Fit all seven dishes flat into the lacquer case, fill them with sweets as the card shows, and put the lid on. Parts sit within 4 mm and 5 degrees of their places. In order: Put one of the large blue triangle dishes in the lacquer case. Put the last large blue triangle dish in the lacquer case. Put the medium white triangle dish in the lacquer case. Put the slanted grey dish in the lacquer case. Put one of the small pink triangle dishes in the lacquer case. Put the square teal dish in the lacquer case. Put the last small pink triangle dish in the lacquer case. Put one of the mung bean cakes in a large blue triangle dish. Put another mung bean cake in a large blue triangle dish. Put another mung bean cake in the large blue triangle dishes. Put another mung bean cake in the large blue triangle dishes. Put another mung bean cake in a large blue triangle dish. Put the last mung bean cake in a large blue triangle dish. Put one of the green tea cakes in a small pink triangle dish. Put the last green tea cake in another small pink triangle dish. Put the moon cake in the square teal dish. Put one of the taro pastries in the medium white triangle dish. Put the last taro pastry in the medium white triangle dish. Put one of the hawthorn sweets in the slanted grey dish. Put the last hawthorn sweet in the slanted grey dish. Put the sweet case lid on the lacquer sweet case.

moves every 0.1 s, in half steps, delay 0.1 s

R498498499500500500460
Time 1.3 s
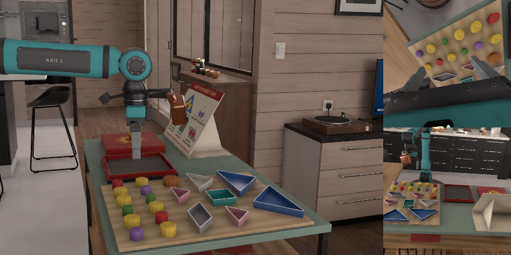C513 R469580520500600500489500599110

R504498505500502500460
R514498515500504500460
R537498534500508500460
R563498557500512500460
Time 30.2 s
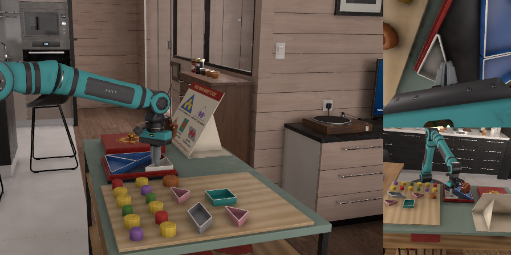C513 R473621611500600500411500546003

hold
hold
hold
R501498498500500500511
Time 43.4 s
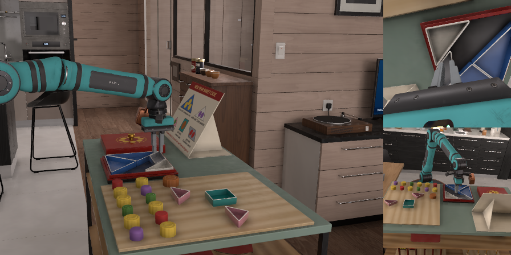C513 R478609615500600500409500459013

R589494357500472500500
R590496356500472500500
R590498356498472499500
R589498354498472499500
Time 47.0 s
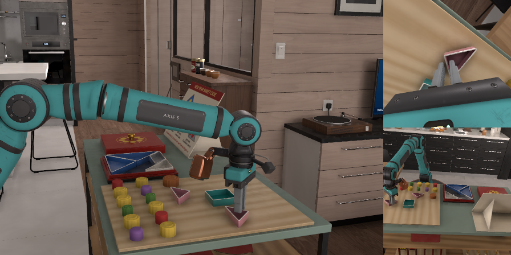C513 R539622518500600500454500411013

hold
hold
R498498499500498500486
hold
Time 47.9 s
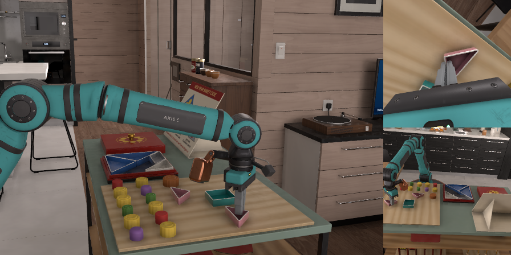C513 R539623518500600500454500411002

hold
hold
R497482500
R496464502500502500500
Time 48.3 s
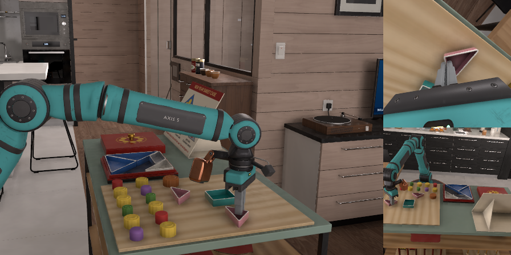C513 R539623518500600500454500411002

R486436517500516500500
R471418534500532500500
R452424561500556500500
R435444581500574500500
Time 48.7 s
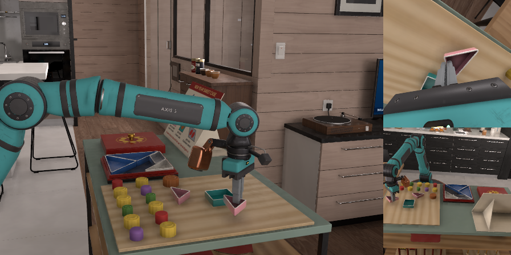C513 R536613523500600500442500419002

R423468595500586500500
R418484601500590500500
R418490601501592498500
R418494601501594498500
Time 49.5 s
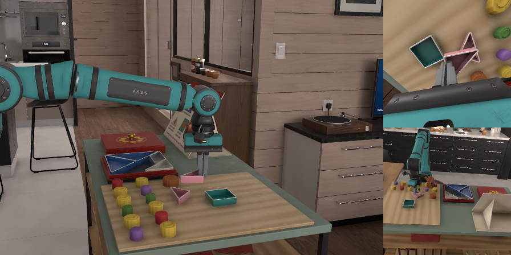C513 R511609555500600500400500507002

R417496600501594498500
R417498600501594498500
R417498600503594500500
R418496601503594500500
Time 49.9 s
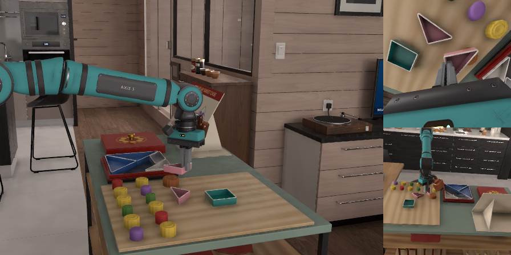C513 R498609571500600499417501556002

R418496601502592501500
R418496601500592500500
R417496600500594500500
R417498600500594500500
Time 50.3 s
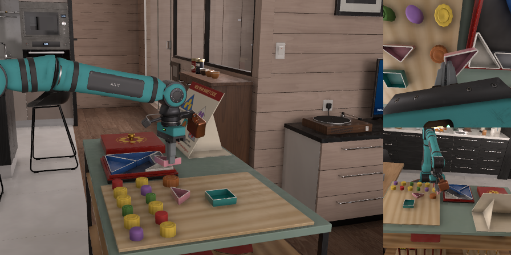C513 R485609588500600499456501590002

R417498600502594501500
R419498600502594501500
R420502598503592500500
R424508593500588500500
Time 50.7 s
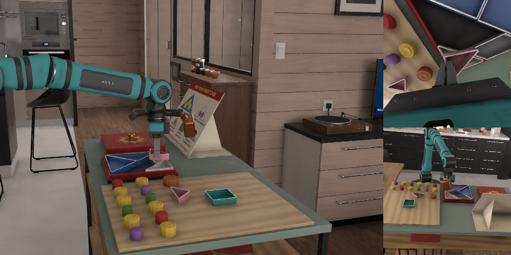C513 R472609604500600500507500600002

R433516580500574500500
R446524562500558500500
R465524539500538500500
R481522521502522501500
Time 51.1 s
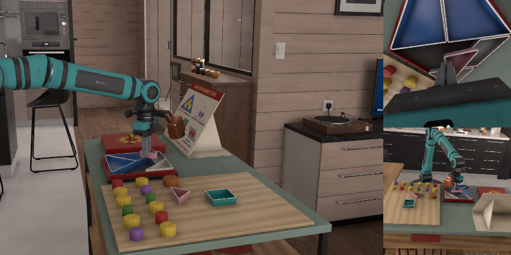C513 R463613616500600499542500591002

R493512507
hold
hold
hold
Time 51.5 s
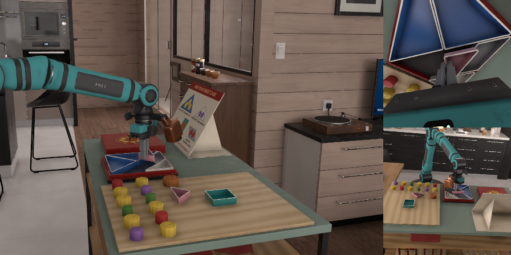C513 R462615617500600500546500589002

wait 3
R498496496
hold
hold
R500500497
R500504497
R498508499
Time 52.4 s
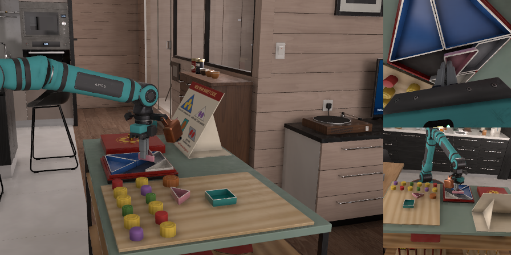C513 R462615617500600500546500589002

R497510498
R497512498
R498512499
R500512497
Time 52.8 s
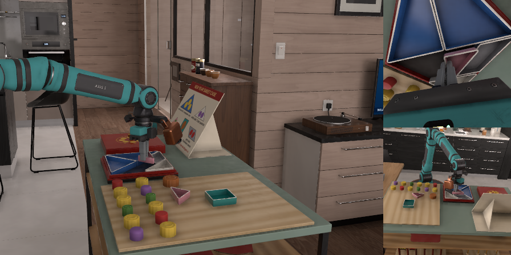C513 R462617617500600500546500589002

R498512499
R499512502
R499510504
R500510507
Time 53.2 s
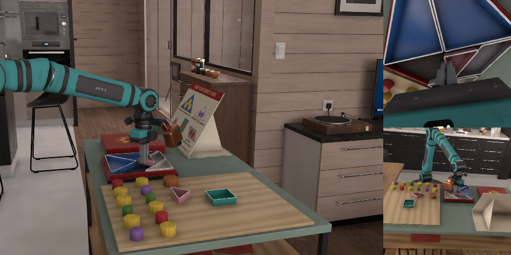C513 R462620617500600500546500589002

R498508506
R497508505
R498506503
hold
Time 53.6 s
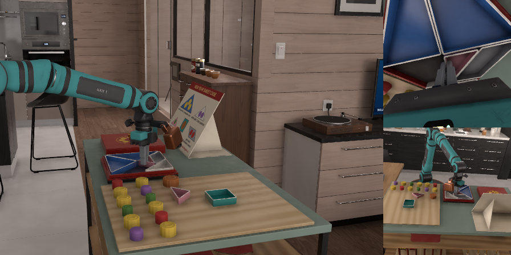C513 R462622618499600500546500589002

hold
hold
hold
R500498497501500498512
hold
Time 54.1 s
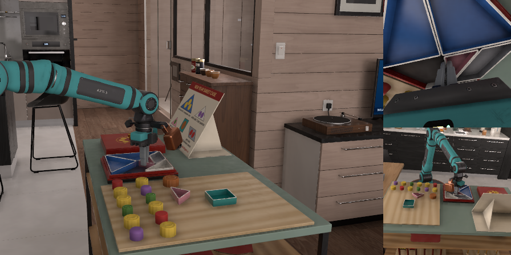C513 R462622619500600500546500589006

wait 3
R497496498
hold
hold
R498482499
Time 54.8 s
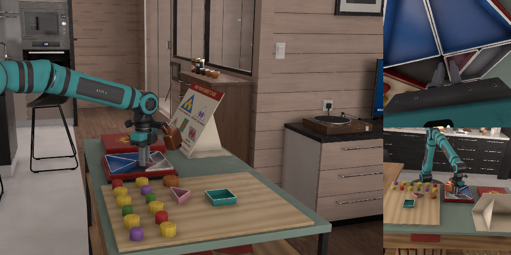C513 R462622618500600500546500589014

R501466496
R513440478500506500500
R531424456500512500500
R557432420500524500500
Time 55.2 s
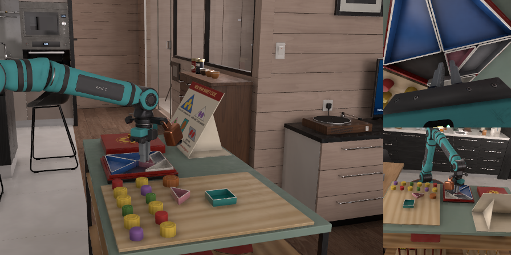C513 R464615616500600500548500588014

R579450392500532500500
R594472371500538500500
R600486363500540500500
R602494359498540499500
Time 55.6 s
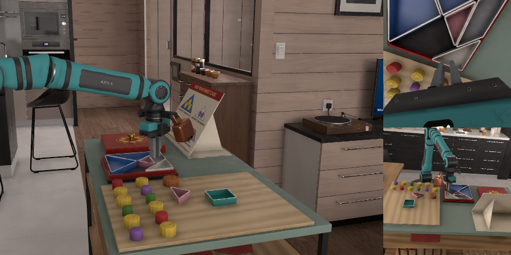C513 R478609598500600501564499577014

R602496359498540499500
R604498358498540499500
R604498358498542499500
R605498359498542499500
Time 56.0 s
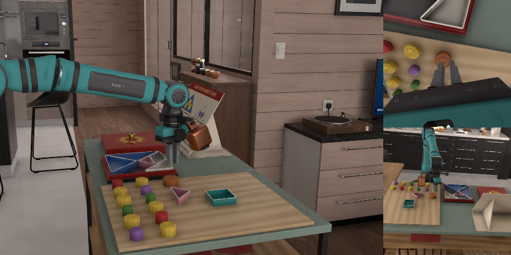C513 R494609576500600501580500561014

R604498360498542499500
R600502363498540499500
R595508369500538500500
R579514389500532500500
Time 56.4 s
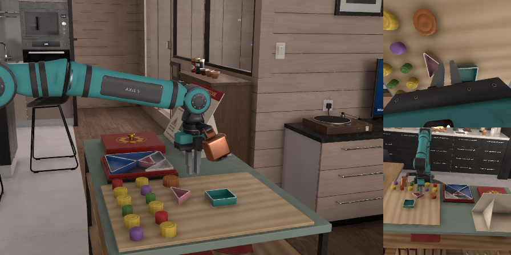C513 R511609554500600501591500541014

R560520415498524499500
R538522446498514499500
R520520472498508499500
R509514487
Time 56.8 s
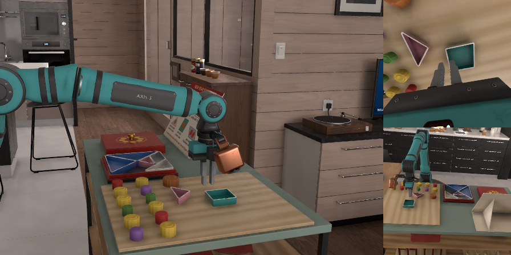C513 R519613543500600501595500531014

hold
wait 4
R497496500
hold
hold
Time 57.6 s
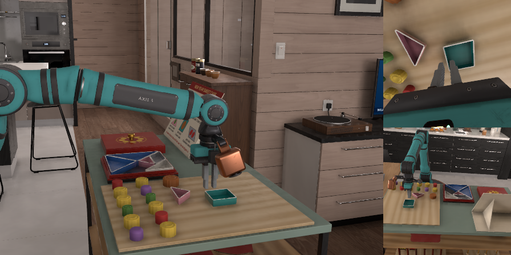C513 R519614543500600500595500530014

R497510500
R498524499
R498540499
R498546499
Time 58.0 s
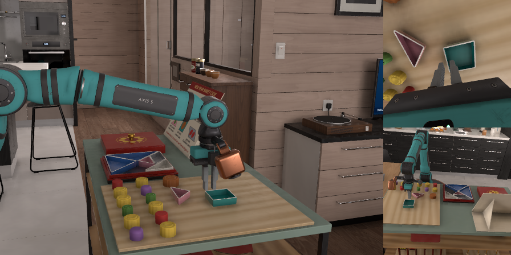C513 R519617543500600500595500530014

R498540499
R498528499
R498516499
hold
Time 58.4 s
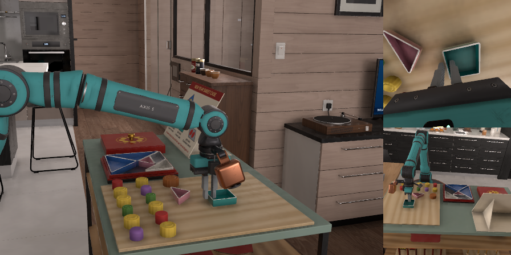C513 R519623543500600500595500530014

hold
R498498499500500500486
hold
hold
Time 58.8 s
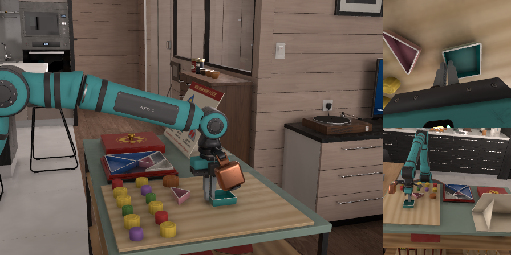C513 R519623543500600500595500530002

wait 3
R497484500
R496466502
R486440510500496500500
R471422524500490500500
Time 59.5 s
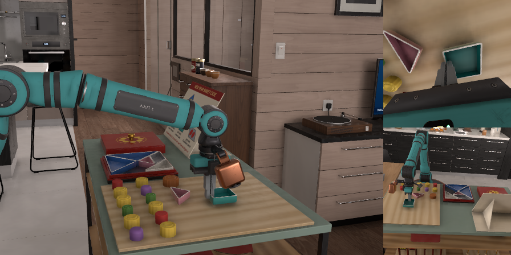C513 R519620543500600500595500530002

R441422549500480500500
R414436576500470500500
R391462594500462500500
R381480605500458500500
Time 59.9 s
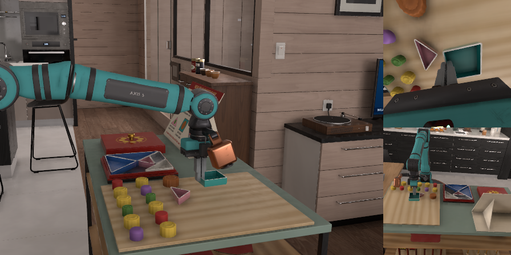C513 R508609553500600500590500544002

R377492607500458500500
R376496608502458501500
R376496608502458501500
R376496608502456501500
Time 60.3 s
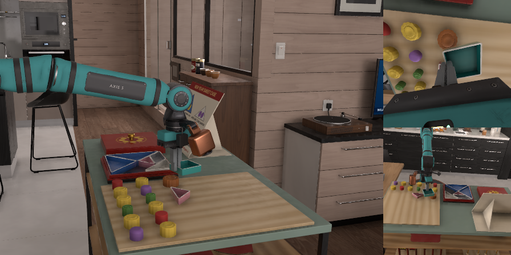C513 R488609571500600499577500563002

R377498607502456501500
R377500607503456500500
R383504603503460500500
R390510596502462501500
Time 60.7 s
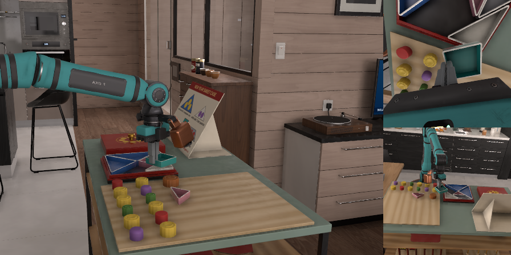C513 R469609588500600500560500580002

R411518577502470501500
R433526556502476501500
R460524533
R478520517
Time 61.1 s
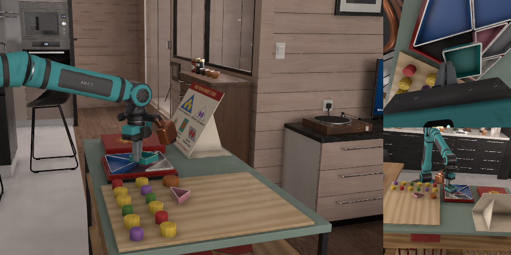C513 R457613599500600500547500588002

R490510507
R494504501500498500500
hold
hold
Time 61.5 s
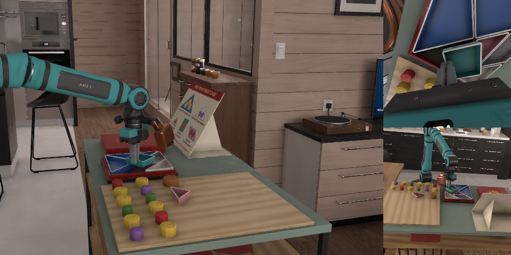C513 R456614600500600500546500589002

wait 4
R500498497
hold
hold
R500498497
R500502497
R500508497
R498512499
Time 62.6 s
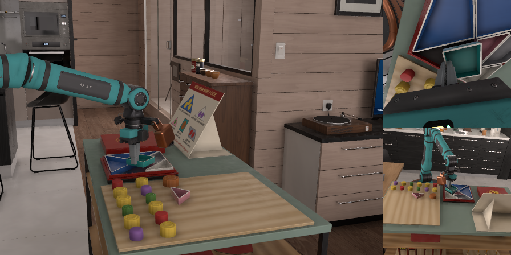C513 R456615600500600500546500589002

R498512499
R498512499
R498512499
R498512499
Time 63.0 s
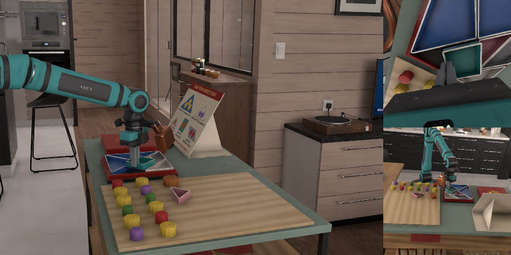C513 R456618600500600500546500589002

R497512498
R497512498
R497512498
R498510499
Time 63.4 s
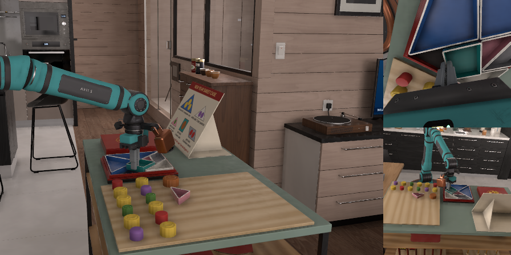C513 R456620600500600500546500589002

R498508499
R498504499
hold
hold
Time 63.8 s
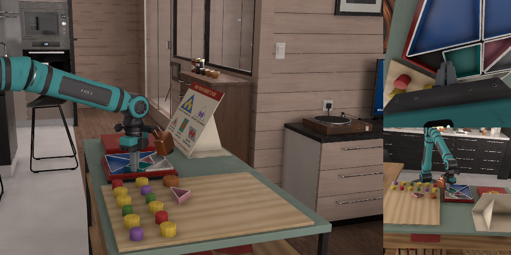C513 R456622600500600500546500589002

hold
R498498499500500500511
hold
hold
hold
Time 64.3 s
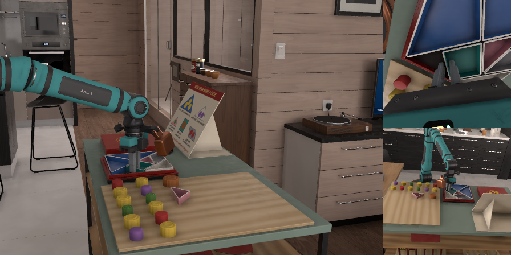C513 R456622600500600500546500589013

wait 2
R500482497
R502466494500502500500
R512442479501508498500
R526428457500518500500
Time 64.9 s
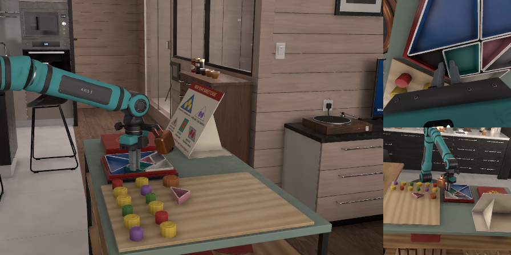C513 R456618599500600500547500588013

R552432424500532500500
R573448395500544500500
R588470373500554500500
R595484364500558500500
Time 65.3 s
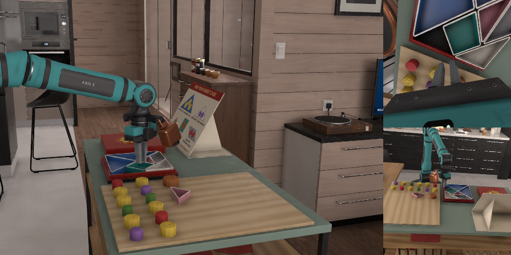C513 R466609585500600500564500577013

R595494359500560500500
R597498360498560499500
R595502364498558499500
R589508372498554499500
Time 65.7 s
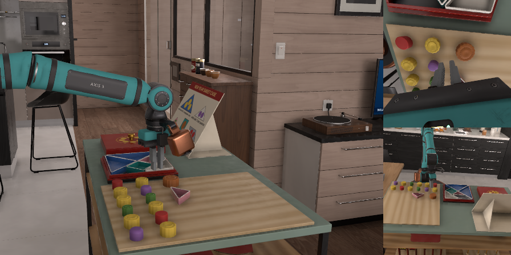C513 R480609566500600501584500555013

R574516393498544499500
R555520419498534499500
R534520448498522499500
R517520473
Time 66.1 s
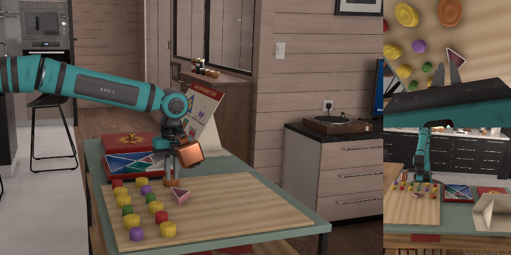C513 R492612549500600501595500532013

R506514487
R501506496
hold
hold
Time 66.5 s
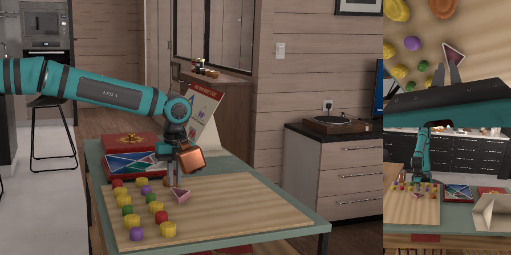C513 R493614547500600500595500530013

R498508499
R498518499
R498532499
R498536499
R498532499
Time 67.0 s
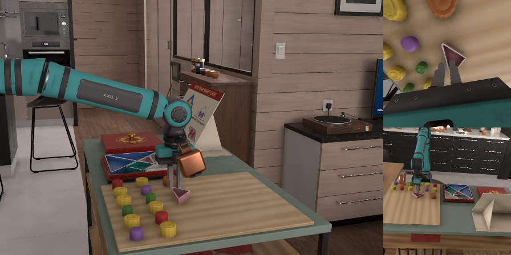C513 R493618547500600500595500530013

R498524499
hold
hold
hold
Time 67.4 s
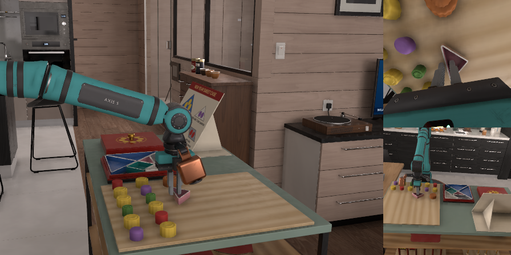C513 R493621547500600500595500530013

R498498499500500500486
hold
hold
hold
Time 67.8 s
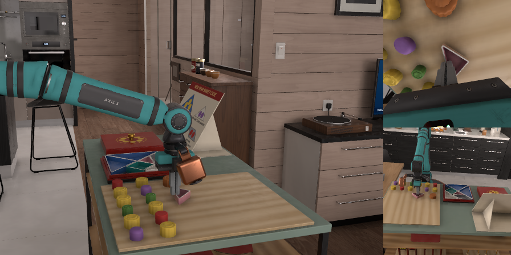C513 R493621547500600500595500530002

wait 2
R498482499
R496464502500498500500
R484436513500484500500
R468418531501468498500
R446424552501444498500
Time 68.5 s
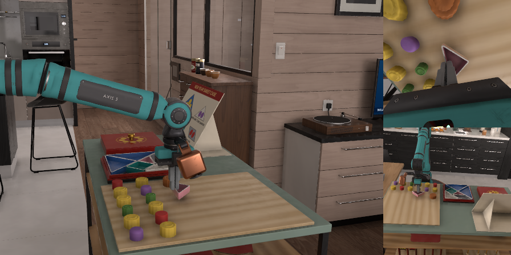C513 R491614549500600500593500536002

R427444571500426500500
R415468585500414500500
R412482589500408500500
R409492590502406501500
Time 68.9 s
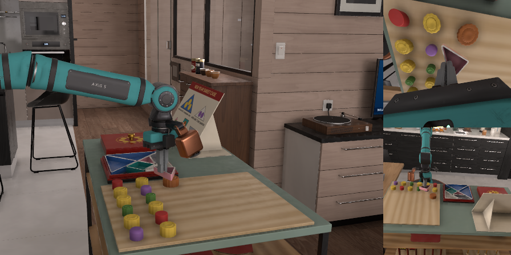C513 R481607560500600499573500568002

R410494588502406501500
R409498590502406501500
R410500588502406501500
R412504589502408501500
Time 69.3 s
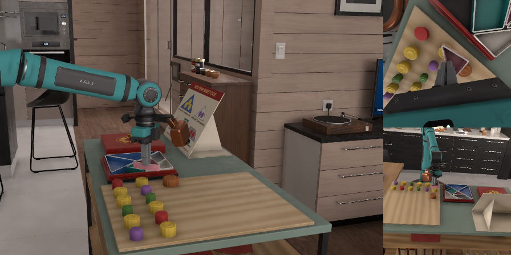C513 R465607576500600499523501597002

R415510585502414501500
R427518571502426501500
R443524555502442501500
R463524535502462501500
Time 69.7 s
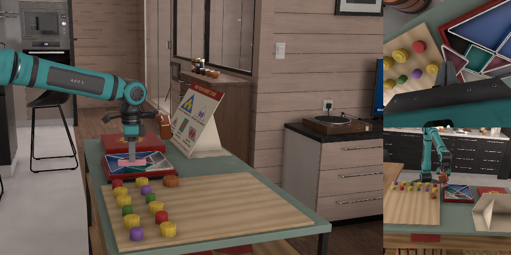C513 R453609589500600499479501598002

R479522519502478501500
R490514507
hold
hold
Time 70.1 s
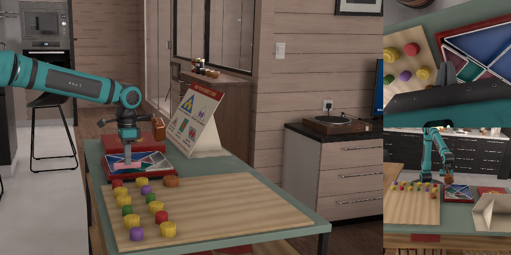C513 R451613591500600500470500595002

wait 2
R498500499
R498504499
R498508499
R500512497
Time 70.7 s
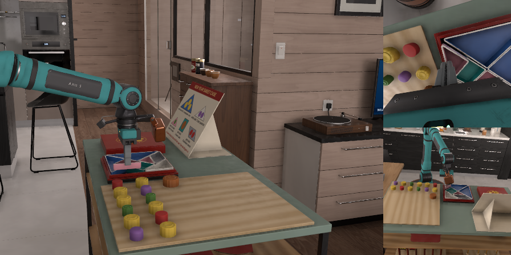C513 R451613591500600500470500595002

R500512497
R500512497
R498512499
R497512498
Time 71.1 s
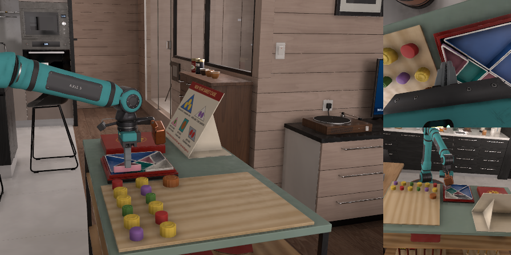C513 R451616591500600500470500595002

R497512498
R497512498
R498512496
R498512496
